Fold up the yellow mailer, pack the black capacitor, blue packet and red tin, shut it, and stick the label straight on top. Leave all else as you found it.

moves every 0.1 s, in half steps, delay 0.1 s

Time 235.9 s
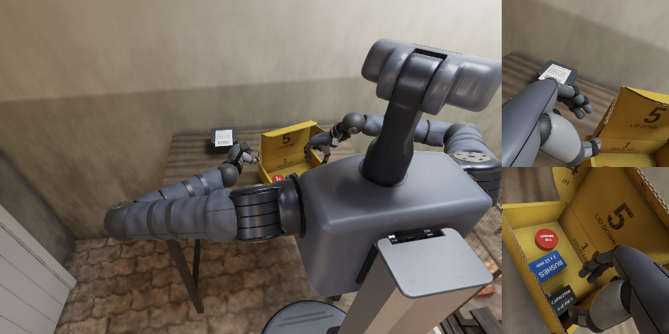C543 R561685457496600494420501560042t516521624i524579625m506578626r490540566l479539560e660635416 L496673454569555546550509414036t515478624i523428625m506428626r490460566l479461560e420634355

R571476528474516526500i500495500m500495500 L495498513497526501500
R569480531473518523500i500495500m500495500r500500501 L494498515497526501500
R565482536473516523500t500504499r500500499 L496498516499526502500
R556484543472512525500t501511497i499495499m500496498r500500497l500500498 L497498516499526502500
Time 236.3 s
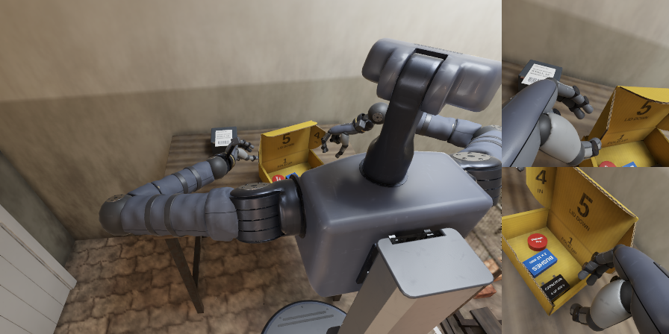C543 R574679461479596480426498567035t515523624i524574625m506573625r490540566l479539560e668633409 L496673456575557533535509407036t515478624i524428625m506428626r490460566l479461560e419630357

R541482552471506527500t500498500i500498500m500499500r499500500l499500500 L498498514497526503500
R521482563471500527500r500500501l500500501 L497496516497526501500
R503484571473494528500l500500501 L495496517499524502500t500499500i500501500m500501500
R487486577475490529500 L493498517498524504500
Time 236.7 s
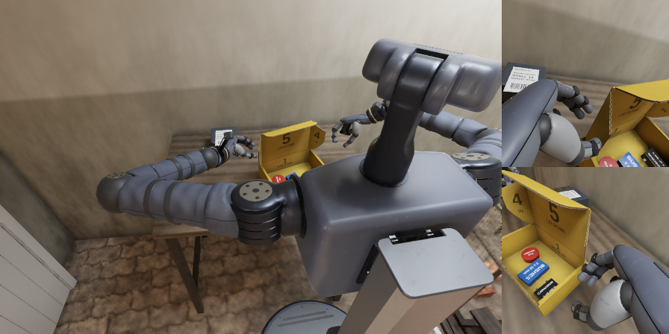C543 R582675473458582460430499571032t515524624i524571625m506571625r490540566l479539560e663637412 L496672459580558516514508401036t515478624i524428625m506428626r490460566l479461560e420614368

R477488575478488526500 L494498515498524504500
R470490566482488523500 L495498513498522504500e522456542
R467490558484490522500 L495500511497520501500e518478534
R453492534489494515500 L496498509497522501500e520484535
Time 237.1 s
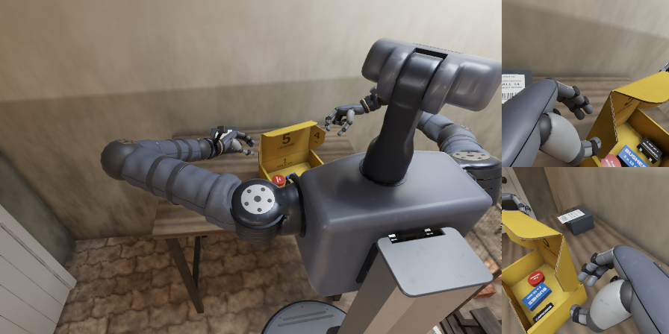C543 R578672486449567446425496566034t515522624i524571625m506571625r490540566l479539560e647639423 L495671461580559504499508400034t515478624i523429625m506429626r490460566l479461560e424604376

R437498506493496506500 L497498512497524501500e523486538
R448502493 L499498508499518502500e517490527
R478500495 L501498503499508502500e506500511
R498500499500502500500 Le500502500
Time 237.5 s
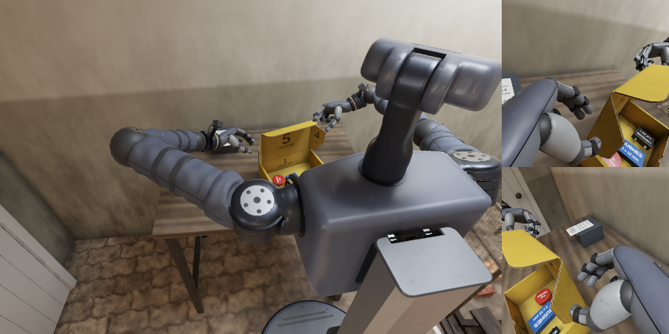C543 R566670489447560440422494563034t515522624i524571625m506571625r490540566l479539560e634639429 L494671463579560490483506402034t515478624i523429625m506429625r490460566l479461560e428601383

R503500499
hold
hold
hold
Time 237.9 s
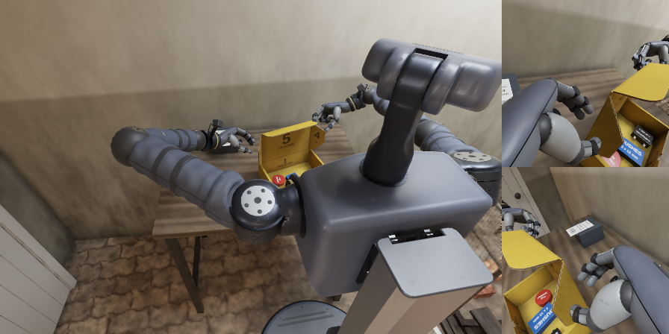C543 R566670489447560440423494563034t515522624i524571625m506571625r490540566l479539560e634639429 L494671463579560490483506402034t515478624i523429625m506429625r490460566l479461560e428602382

hold
L503498497
L504498495
L502498496
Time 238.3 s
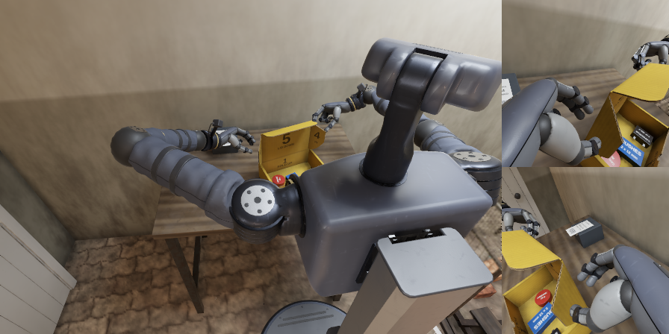C543 R566670489447560440423494563034t515522624i524571625m506571625r490540566l479539560e634639429 L494670463579560490483506402034t515478624i523429625m506429625r490460566l479461560e428601382

hold
hold
R496500500 L504500502
R477500497496500498500 L521500513496500498500
R457500495493500497500 L537500524491500496500e519510532
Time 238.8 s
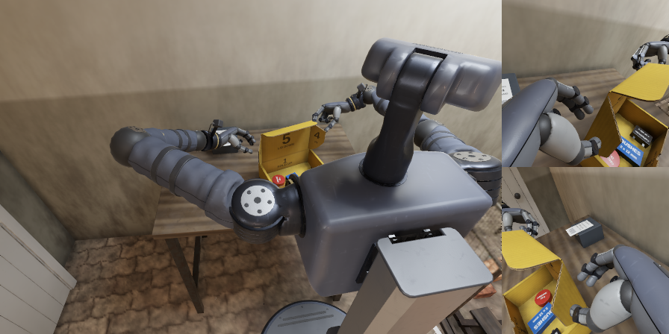C543 R566670489447560440423494563034t515522624i524571625m506571625r490540566l479539560e634639429 L495670462579560490483506402034t515478624i523429625m506429625r490460566l479461560e428601382

R450500490493500497500 L544500525e519514532
R456500486 L540500519e513512521
R469502476507500503500 L537500500507500503500e502514505
R484504467518500508500t501501500e544520477 L535502484517500505500t501500500e488526486
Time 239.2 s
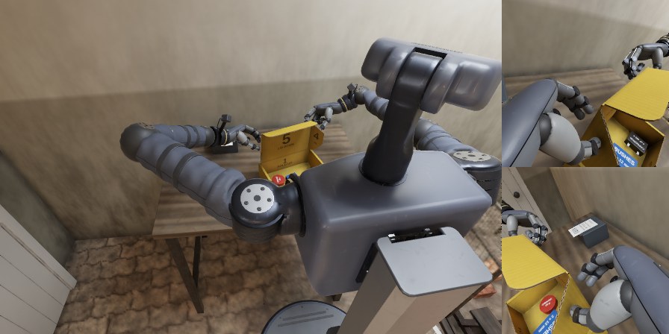C543 R556670487448559438423498563035t514521624i524571625m506571625r490540566l479539560e632641429 L503670467580559488483502401035t514478624i523429625m506429625r490460566l479461560e431604388

R500506459528502512500t501502500 L529506467528500510500e475540468
R511508453533502514500t501503500 L522508457536500513500e465554450
R517516451538500514500 L518516451538500514500e465572438
R517524451538500514500 L518524451536500513500
